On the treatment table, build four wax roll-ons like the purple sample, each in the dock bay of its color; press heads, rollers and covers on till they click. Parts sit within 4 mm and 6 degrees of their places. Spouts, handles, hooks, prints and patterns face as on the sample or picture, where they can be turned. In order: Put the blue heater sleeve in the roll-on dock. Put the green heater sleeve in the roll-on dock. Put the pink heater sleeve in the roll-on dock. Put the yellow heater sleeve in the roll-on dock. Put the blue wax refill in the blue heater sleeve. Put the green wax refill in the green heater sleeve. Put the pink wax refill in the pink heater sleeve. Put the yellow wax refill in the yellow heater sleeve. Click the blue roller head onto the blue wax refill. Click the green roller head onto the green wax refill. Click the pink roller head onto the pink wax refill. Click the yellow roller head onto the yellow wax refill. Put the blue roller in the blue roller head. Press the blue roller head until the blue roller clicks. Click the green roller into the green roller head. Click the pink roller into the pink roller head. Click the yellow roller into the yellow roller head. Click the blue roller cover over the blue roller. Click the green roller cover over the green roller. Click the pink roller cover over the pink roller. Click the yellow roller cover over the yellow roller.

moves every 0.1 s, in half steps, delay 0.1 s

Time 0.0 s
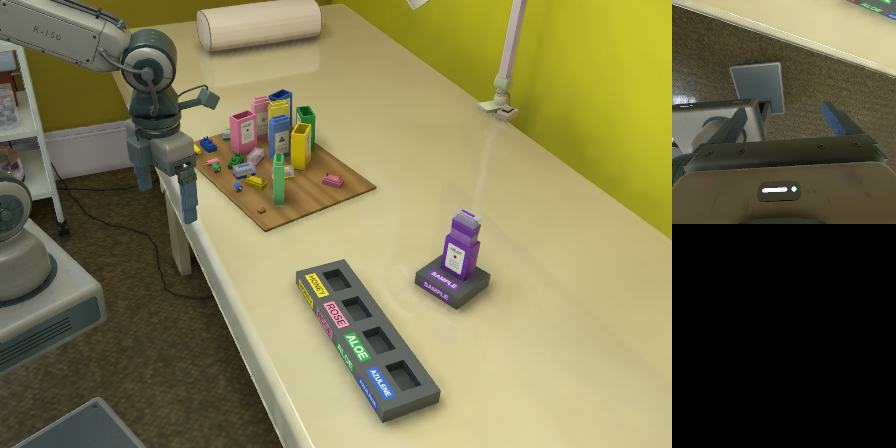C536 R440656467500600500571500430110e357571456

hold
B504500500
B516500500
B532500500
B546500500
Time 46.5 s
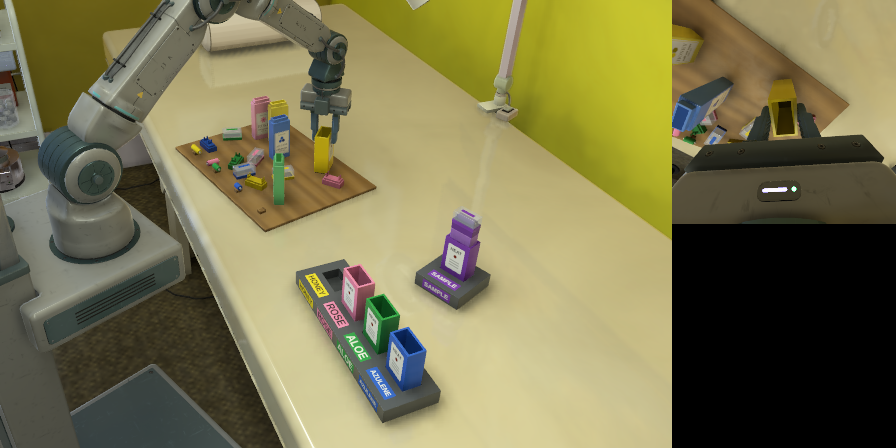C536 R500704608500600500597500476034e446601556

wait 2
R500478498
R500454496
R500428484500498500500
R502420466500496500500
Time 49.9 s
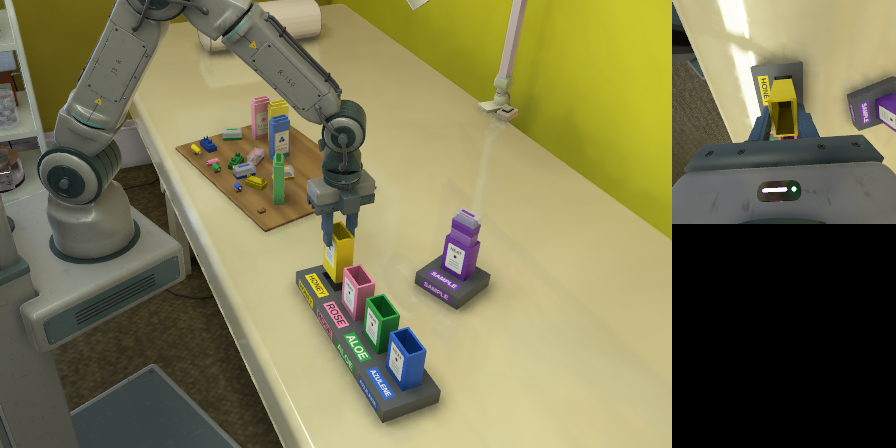C536 R508694497500600499591500542034e439580502

R500520502
R498522500
R498524500
R500524500
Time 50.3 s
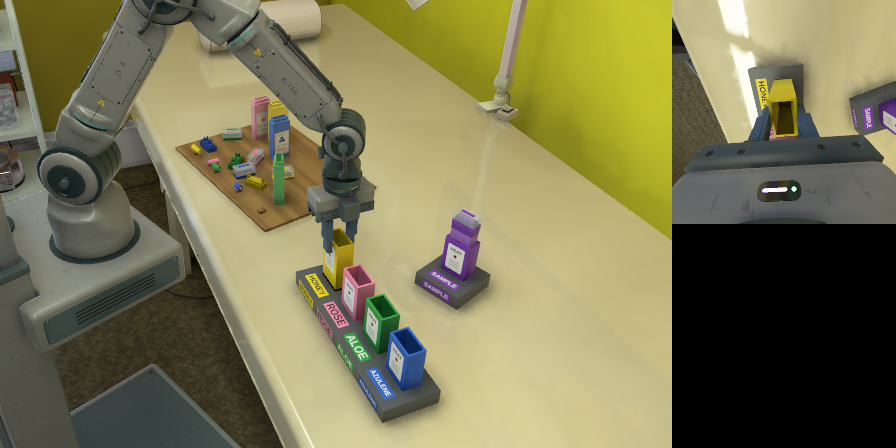C536 R508699497500600499590500543034e442582502

R500524500
R500516500
hold
hold
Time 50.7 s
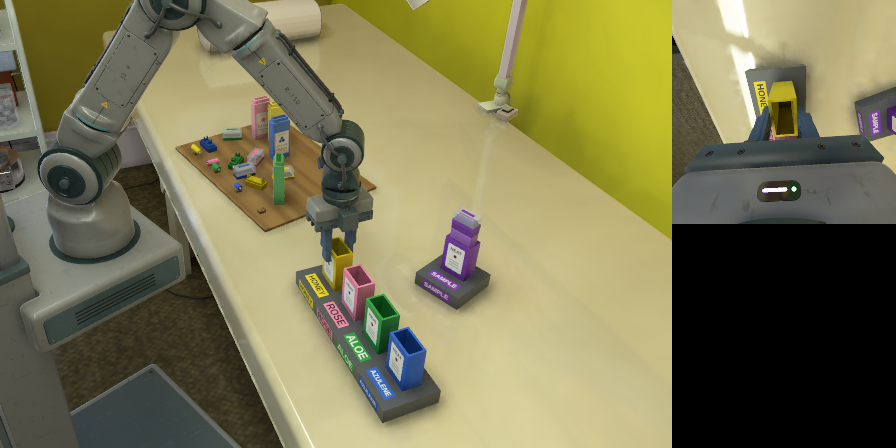C536 R508703497500600499591500542034e444583501

R500500500500500500517
hold
hold
hold
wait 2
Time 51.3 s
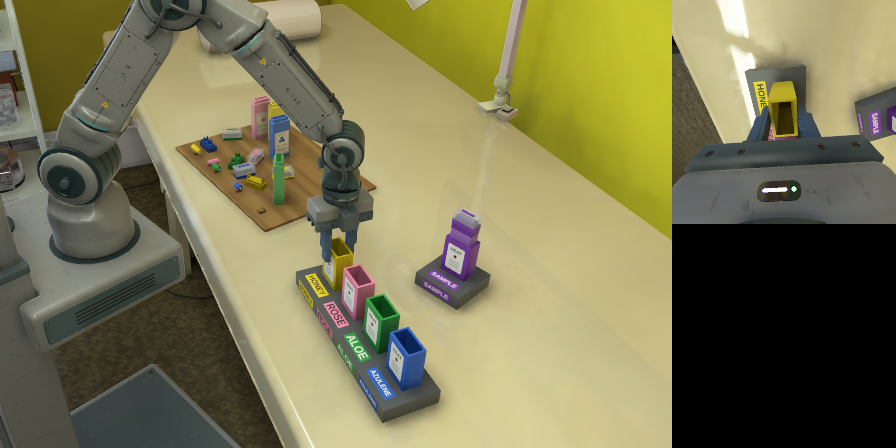C536 R508703497500600499591500543050e444583501

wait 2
R500486500
R500464500
R497440512500504500500
R490428533500508500500
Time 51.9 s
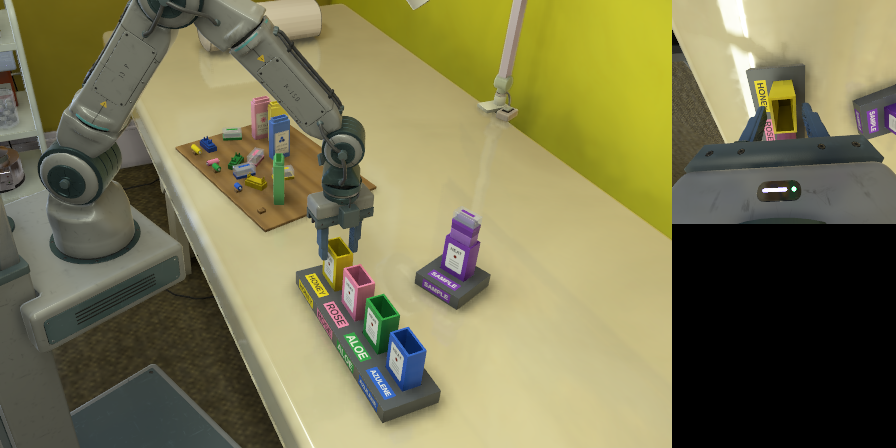C536 R508700497500600499591500543051e442582501

R481438562500516500500
R473464587500524500500
R469488604502532500500
R470498610502536500500
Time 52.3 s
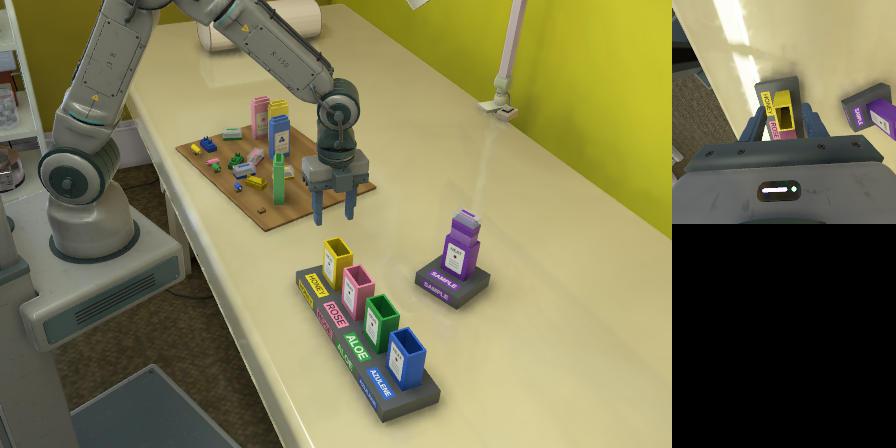C536 R505688508500600499595500532051e434577507

R468502610500538500500
R468500610500538500500
R468500610502538500500
R467500608502538502500
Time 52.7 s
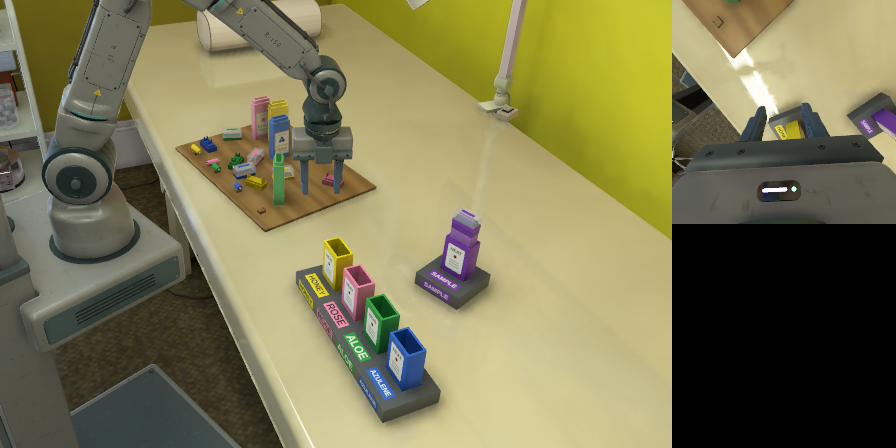C536 R499688528501600499599499510051e430576515

R467502608502538502489
R470502610500538500500
R468500610500540500500
R467500608500540500500
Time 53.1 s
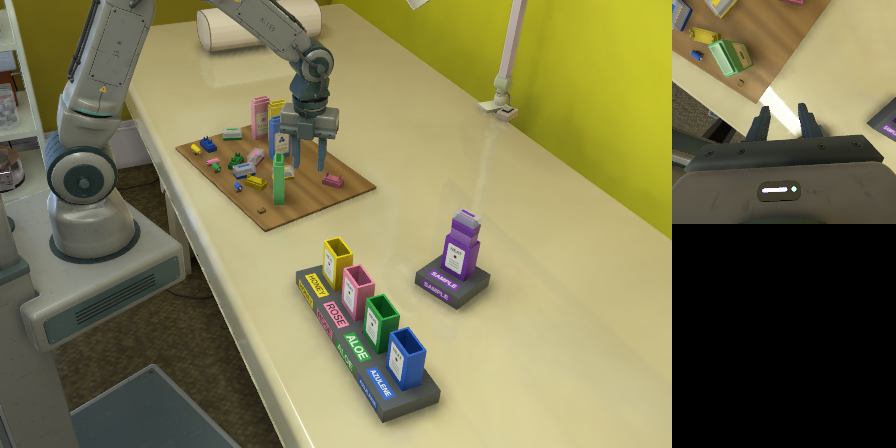C536 R492688554500600500598500480040e428576523

R467502608502538500500
R469502608502538500500
R467500608502538500500
R467500608500538500500
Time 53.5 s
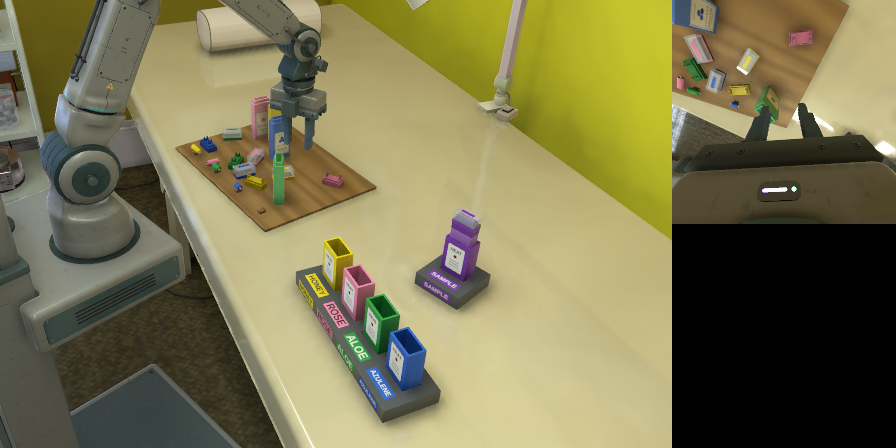C536 R485688576500600500589499454040e428579533

R468500610500538500500e493522563
R470502610502540500500
R469502608502538500500
R469504606502534500500
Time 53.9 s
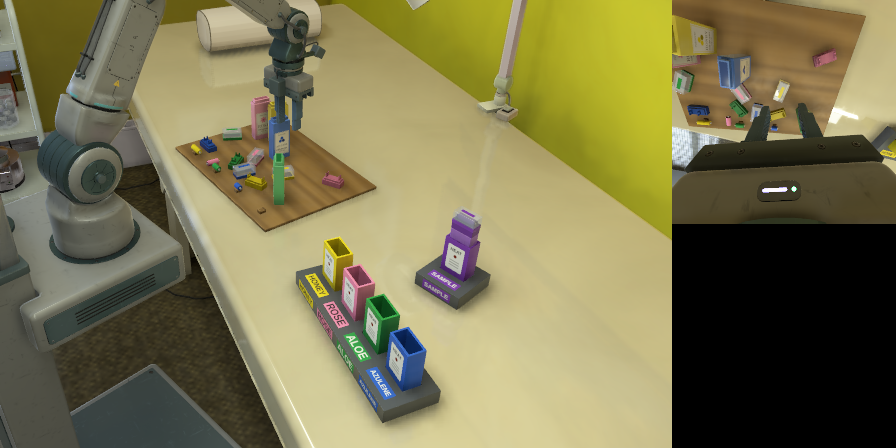C536 R479689599500600499572499431040e427583545

R472510594502526500500
R479518571500518500500
R488518540500510500500
R496510517
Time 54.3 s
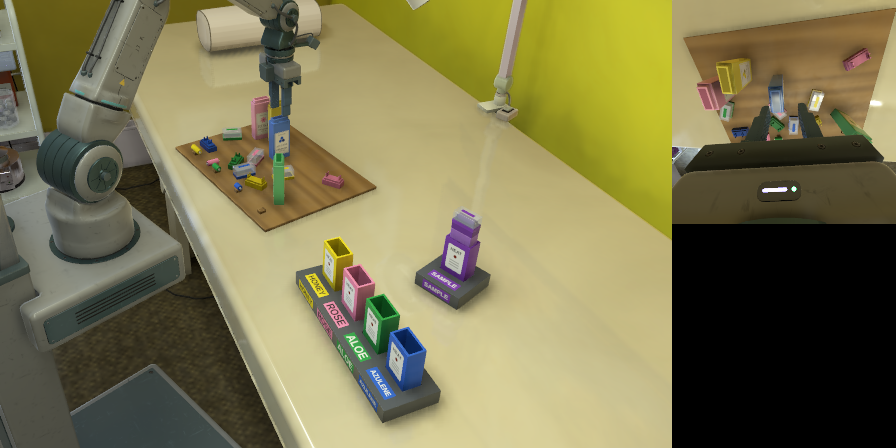C536 R473691618500600499558499418040e426589557

hold
hold
hold
hold
hold
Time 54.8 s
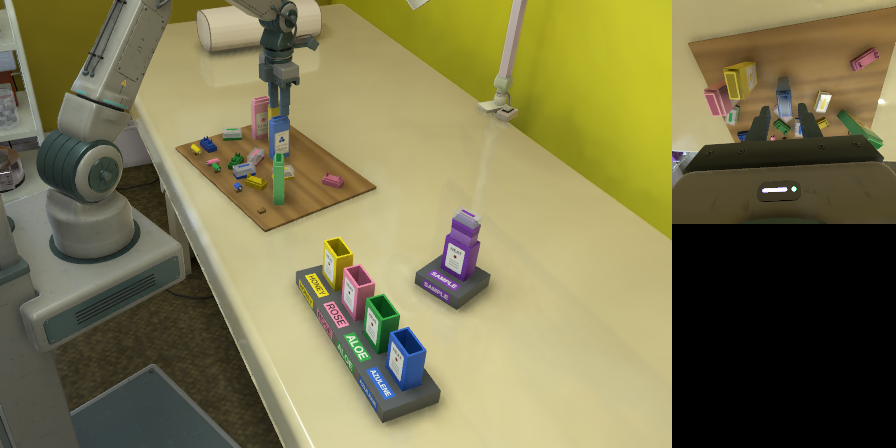C536 R473692620500600500556499417040e427590558

R502500498
hold
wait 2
R498516500
R498534498
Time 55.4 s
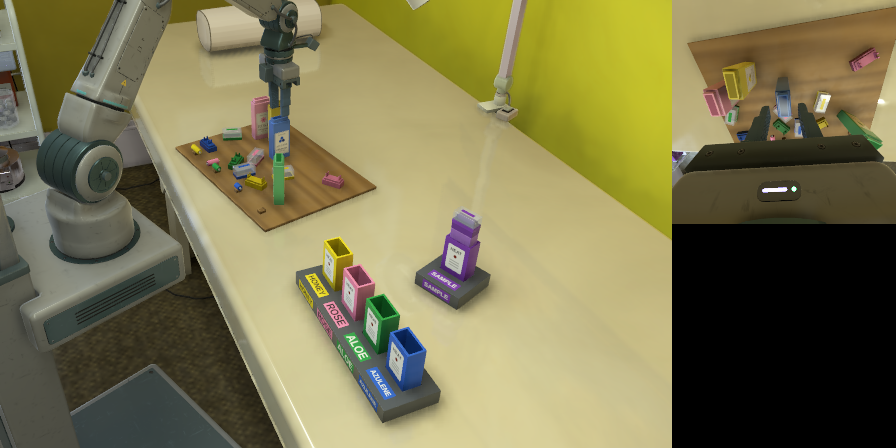C536 R473692620500600500556499417040e427590558

R500544500
R500540500
R500528500
R500516500
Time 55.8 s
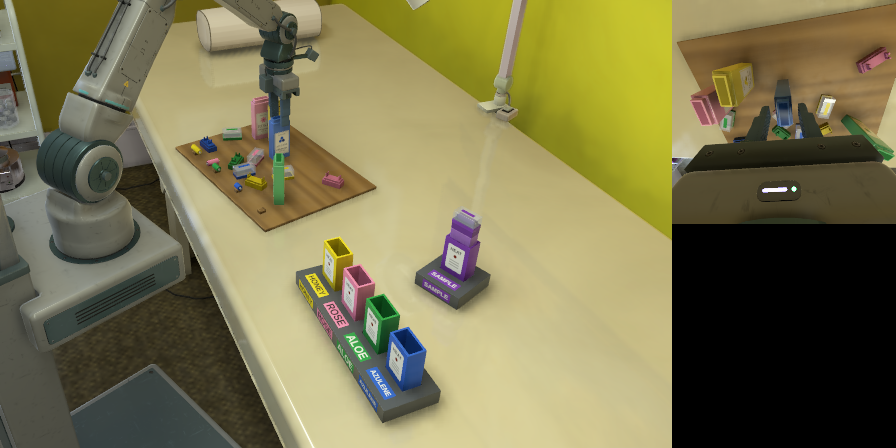C536 R473700620500600500556499417040e428593561

hold
hold
R500500498500502502481
hold
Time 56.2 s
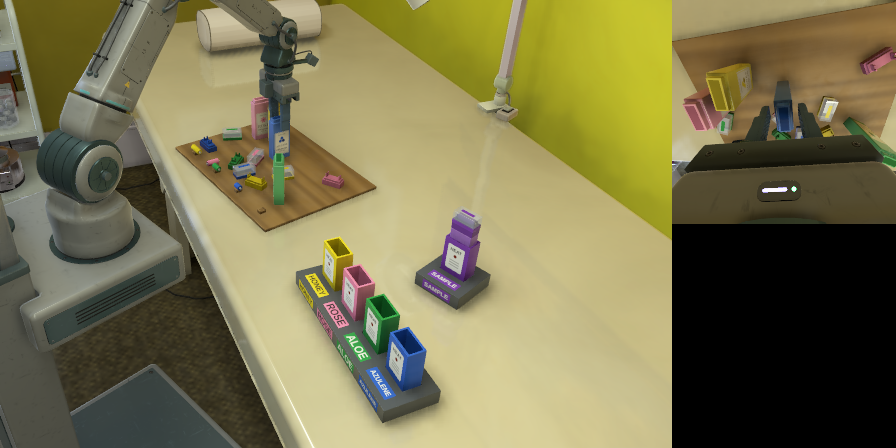C536 R473702620500600500556499417040e429594561

R500500500500500500500
hold
hold
hold
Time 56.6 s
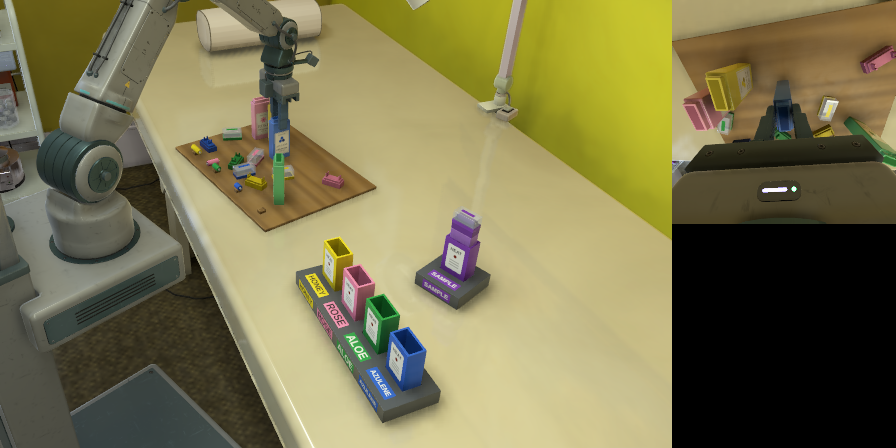C536 R473702620500600500556500417023e429594561

R500476500
R500448498
R502416496
R503398490500502500500
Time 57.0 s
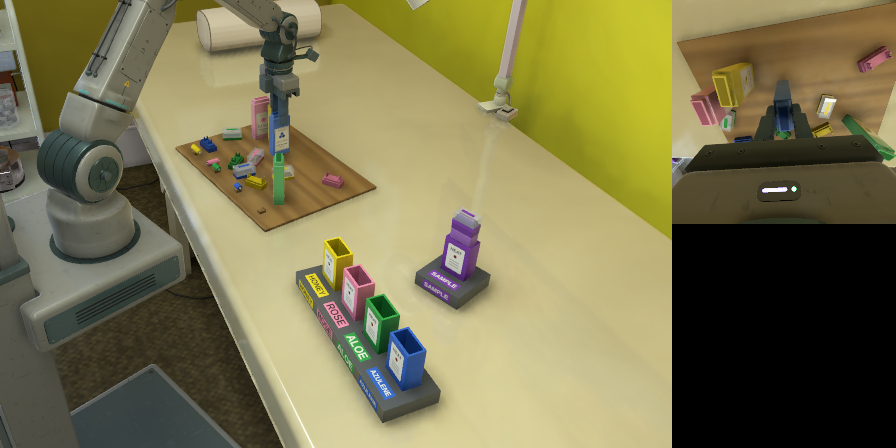C536 R473699620500600500556500417023e428592560

R513398468500506500500
R520410442500512500500
R529434416500518500500
R534456402500522500500
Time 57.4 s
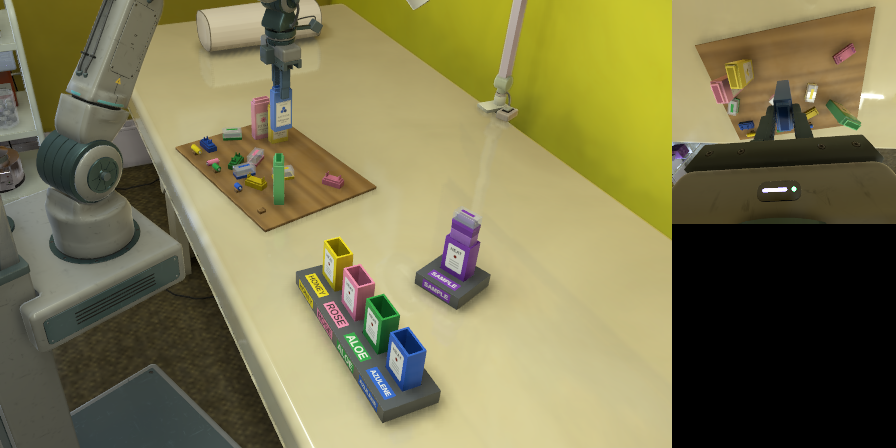C536 R474679615500600500554500416023e424584550

R537476395500526500500
R539486391500530500500
R539492391500532500500
R539494391500532500500
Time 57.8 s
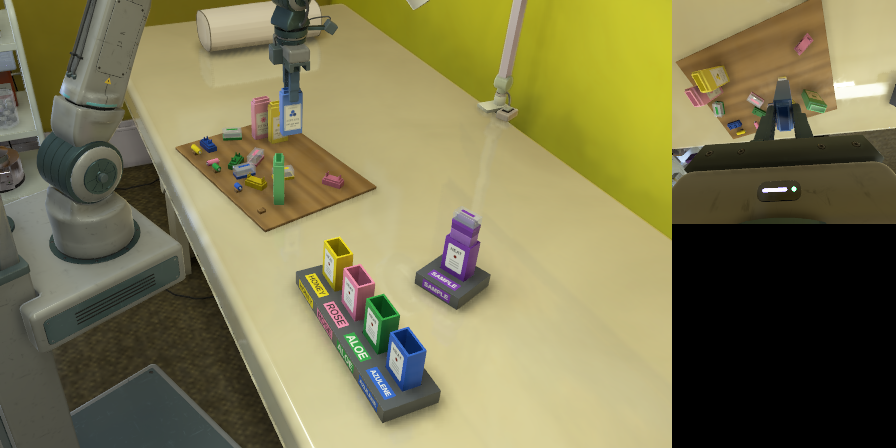C536 R482671592500600500536500407023e421578538

R539494391500532500500
R539494391500530500500
R539496391498530500500
R539496391498532500500
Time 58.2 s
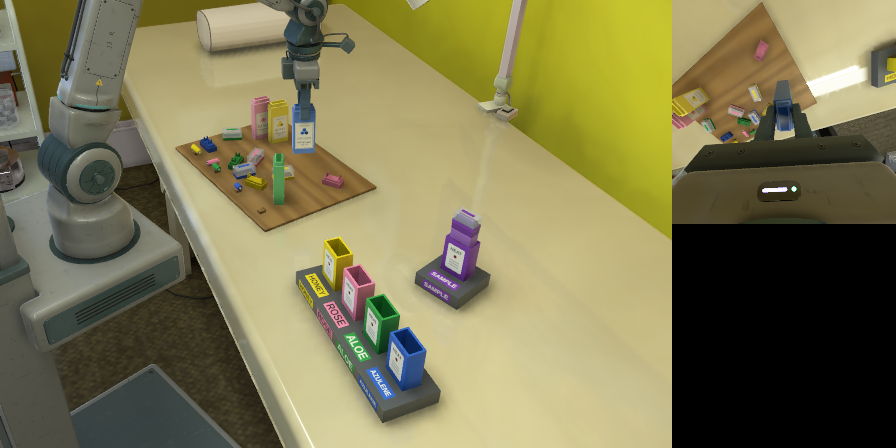C536 R490670570500600501514501401023e420575530

R539496391500532502500
R538496389500532500500
R538496389500532500500
R537496391498532500500
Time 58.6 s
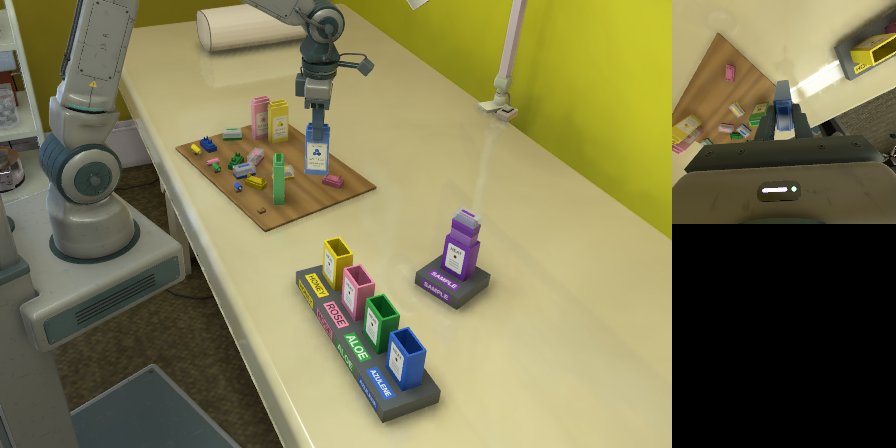C536 R498669547500600500491500400023e421574524

R539496391498532500500
R539498391500530500500
R539496391500530500500
R539496391500532500500
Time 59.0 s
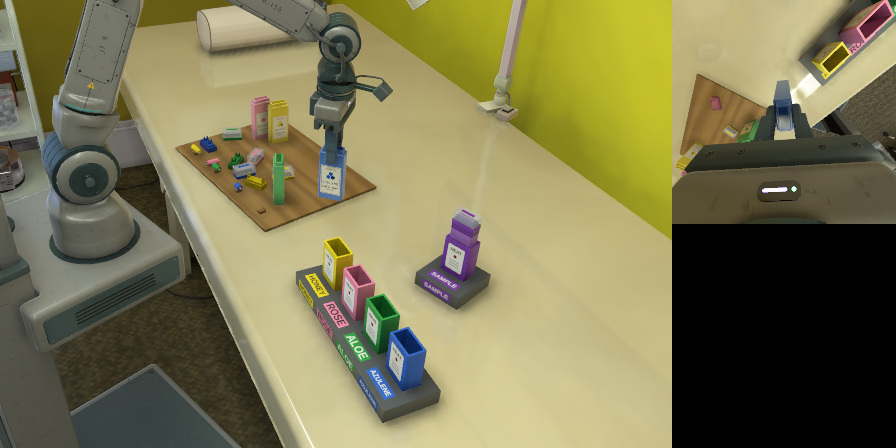C536 R505668525500600500469500405023e425575520

R539498391498532500500
R537500391500532500500
R539498391500532498500
R539496391500532498500
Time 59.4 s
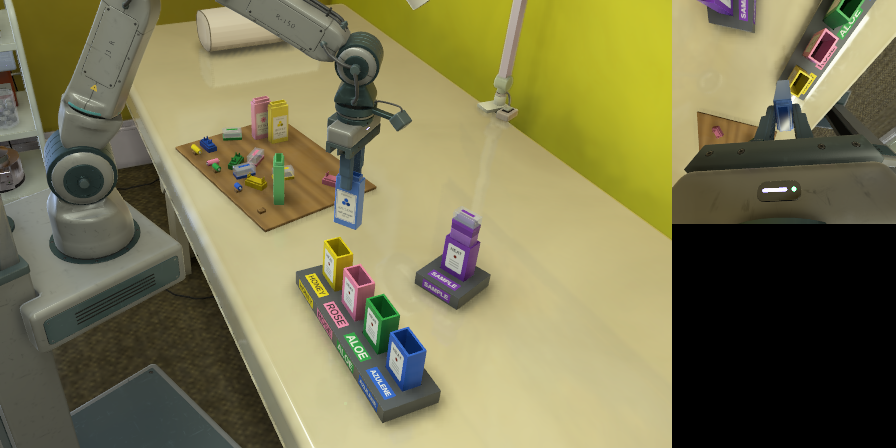C536 R513668502499600500448500415023e433577517

R539498391498532500500
R539500391498532500500
R539500391500530500500
R537498391500530500500
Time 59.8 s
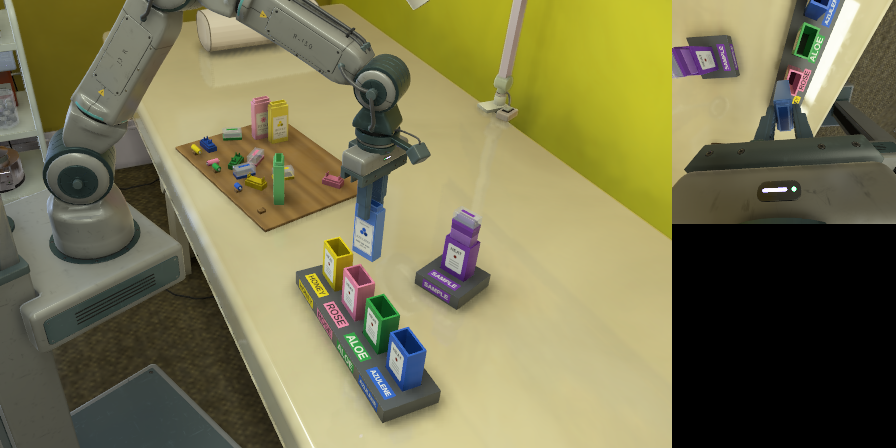C536 R521668479499600500430500429023e444583512

R537498391500532500500
R539498393498532498500
R539500393498528498500
R535502398500522500500
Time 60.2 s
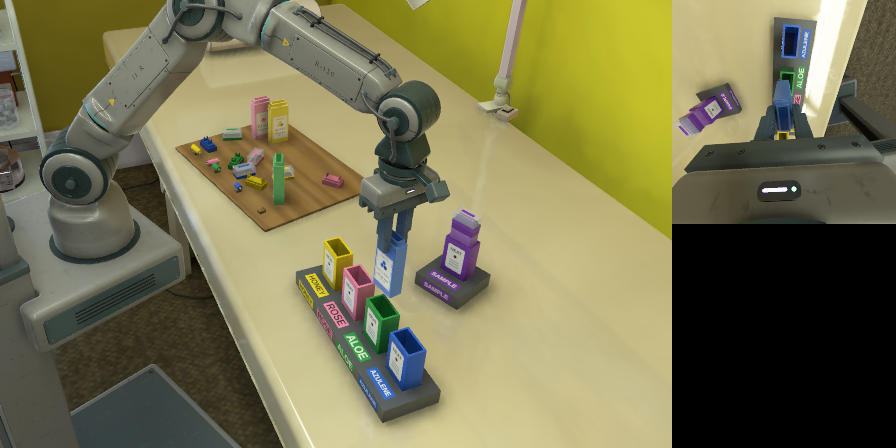C536 R529667457499600500416500446023e456592503

R527512417500516500500
R518520444500510500500
R509514475
hold
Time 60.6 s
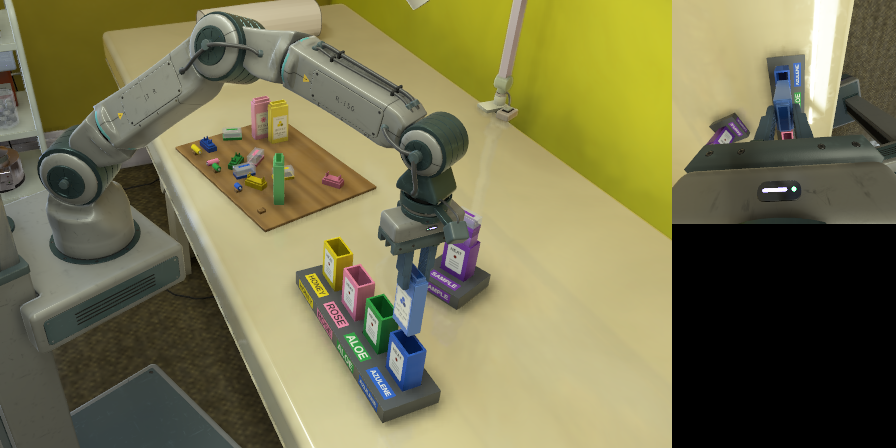C536 R535670439499600500409499458023e464602491

hold
hold
hold
hold
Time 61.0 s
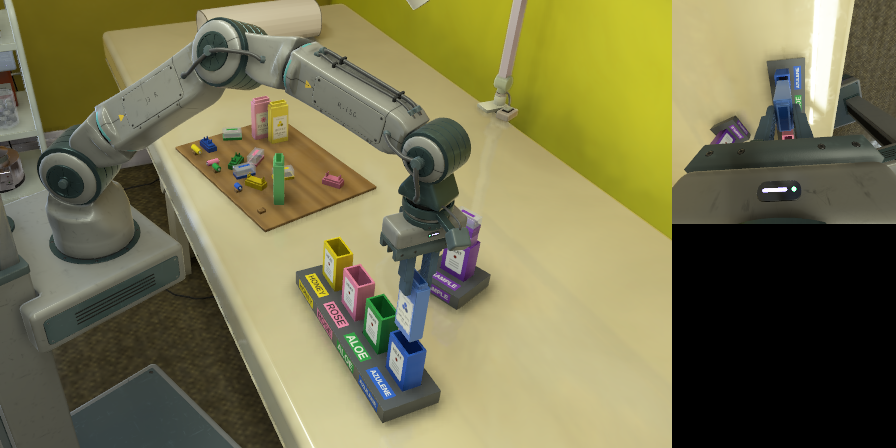C536 R535670438499600500409500458023e465603490

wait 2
R500512500
R502524500500502498500
R502528500
R502522500
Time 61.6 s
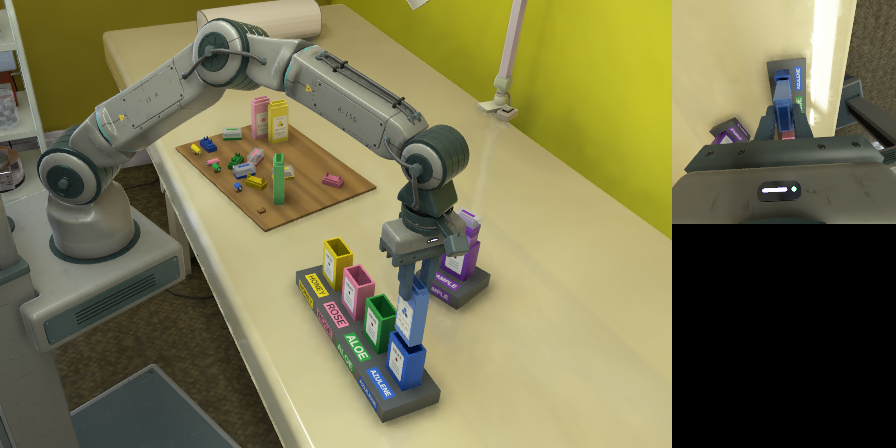C536 R535674438500600500409500459023e465603491

R500520500
R500526500
R500544502
R500562502
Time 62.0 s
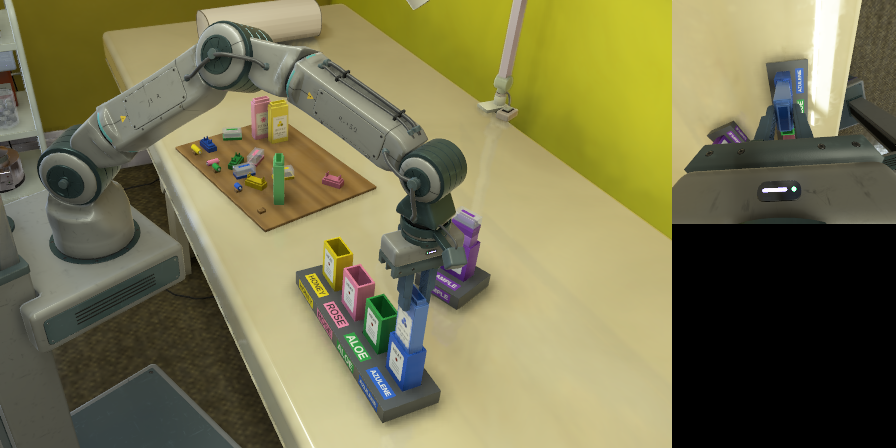C536 R535679438500600500409500459023e466604491

R500572500
R500572500
R500556498
R498536500
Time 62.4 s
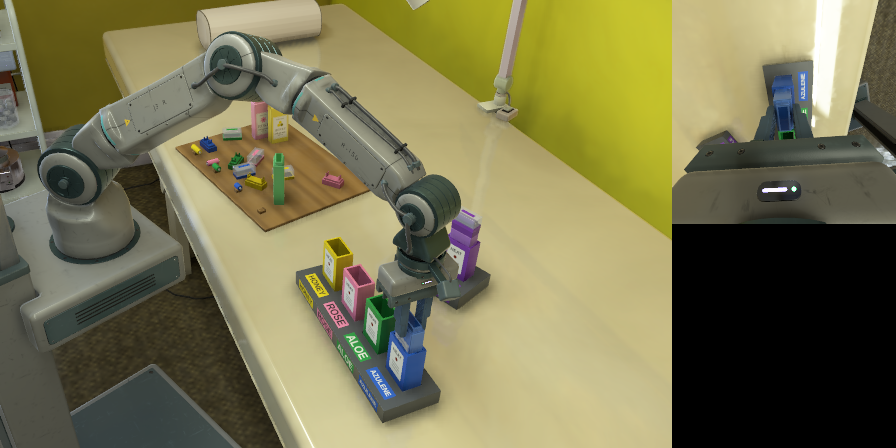C536 R536694438500600500409500459023e469608491

R500514500
hold
hold
R500500500500500500517
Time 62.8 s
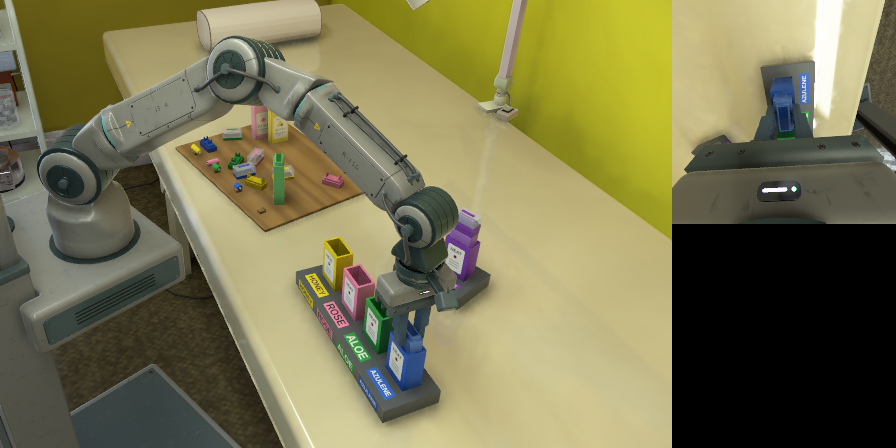C536 R535697438500600500409500459023e470610490

hold
hold
hold
R500486500
R500464500
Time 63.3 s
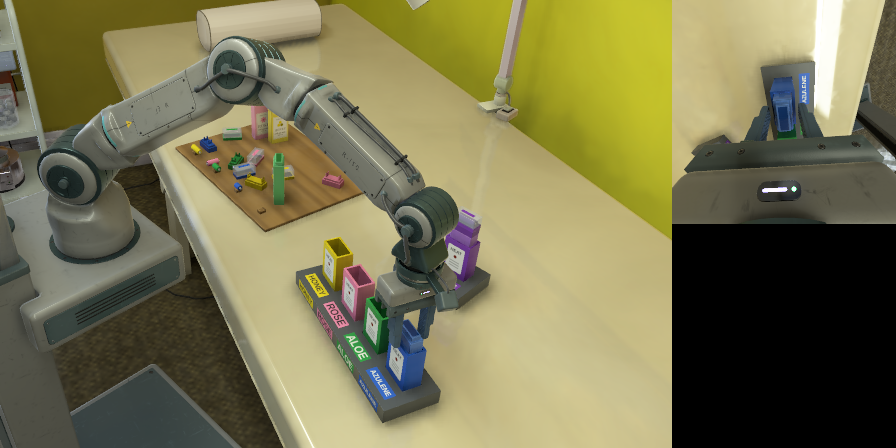C536 R536697438500600500409500459040e470610490

R492444517
R477440547500502500500
R464454578500504500500e461442565
R456476597500506500500
